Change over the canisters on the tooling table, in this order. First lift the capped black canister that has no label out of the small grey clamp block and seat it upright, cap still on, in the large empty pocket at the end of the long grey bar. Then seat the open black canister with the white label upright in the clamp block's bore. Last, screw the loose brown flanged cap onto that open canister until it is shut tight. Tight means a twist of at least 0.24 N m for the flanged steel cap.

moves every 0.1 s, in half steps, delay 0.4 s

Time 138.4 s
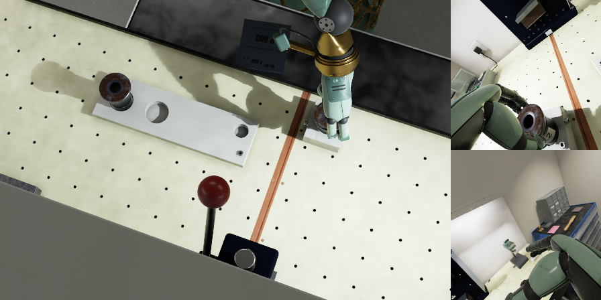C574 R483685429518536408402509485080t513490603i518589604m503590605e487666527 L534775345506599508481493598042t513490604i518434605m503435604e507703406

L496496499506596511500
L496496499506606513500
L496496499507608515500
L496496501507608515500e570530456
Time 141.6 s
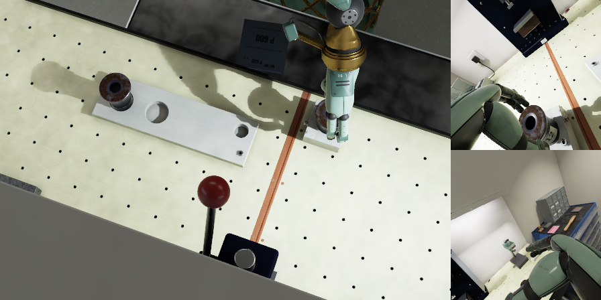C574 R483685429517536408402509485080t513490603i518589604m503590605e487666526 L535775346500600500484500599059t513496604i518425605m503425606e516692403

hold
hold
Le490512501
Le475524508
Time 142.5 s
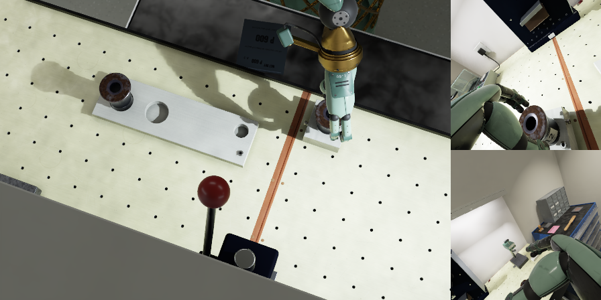C574 R483685429517536408402509485080t513490603i518589604m503590605e487666527 L535775346500600500481500598059t513496604i518425605m503425606e511696405

hold
hold
Lt500496500i500503500m500503500
Lt500494500i500505500m500505500
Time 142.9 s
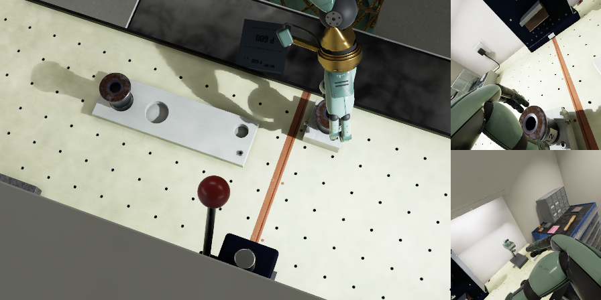C574 R483685429517536408402509485080t513490603i518589604m503590605e487666526 L535775346500600500481500598059t513496604i518425605m503425606e506704408

Lm500505500
Lt500501500i500505500m500505500
Lt500502500i500505500m500505500
Li500505500m500506500
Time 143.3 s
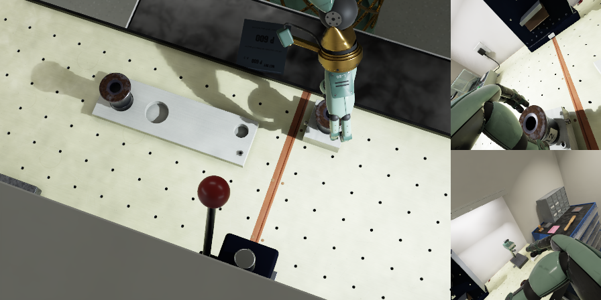C574 R483685429517536408402509485080t513490603i518589604m503590605e487665526 L535775346500600500481500598056t513495604i518427605m503427606e505705408

Li499500500m500506500
Lt500492500i499503499m500501499
Lt501476498i499512498m500505498
Lt503463492i500521495m500509496
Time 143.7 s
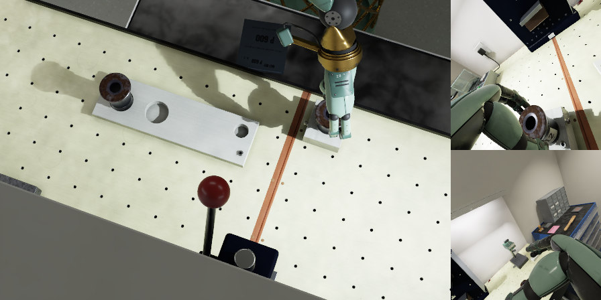C574 R483685429517536408402509485080t513490603i518589604m503590605e487666526 L535775346501600500481500598050t512495604i518431605m503432606e505705408

Lt503461490i500524494m501512496
L500496494510498499500t503462489i499526493m501515496e518486484
L498496482520498497500
L500494481516502499500
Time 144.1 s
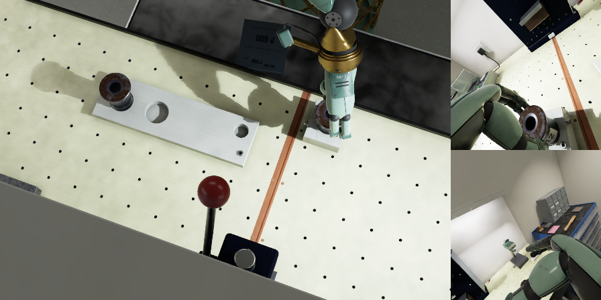C574 R483685429517536408402509485080t513490603i518589604m503590605e487666527 L535775346500600500481500598045t512492605i517434605m503434605e505705408

L503494491508504499500
L500496494502508499500t504461488
L500496494501512502500
L501496496501514502500i500522494m501511497
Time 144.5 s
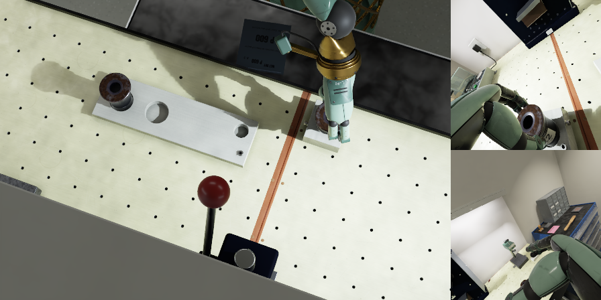C574 R483685429518536408402509485080t513490603i518589604m503590605e487666527 L535775344502599510480491598041t512490604i517437605m503437604e510702404

L501496496501514502500
L499496496501522504500
L499496496500534506500
L499496496500542506500
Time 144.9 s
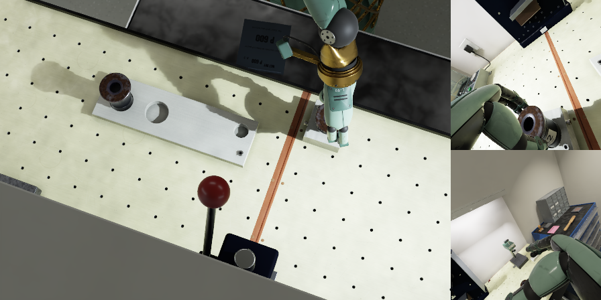C574 R483685429518536408402509485080t513490603i518589604m503590605e487666526 L535775344502599512487488598042t513492604i517438605m503438604e512701402

L499496496500546506500
L499496496503548508500
L499496496503548508500
L499496498500548506500
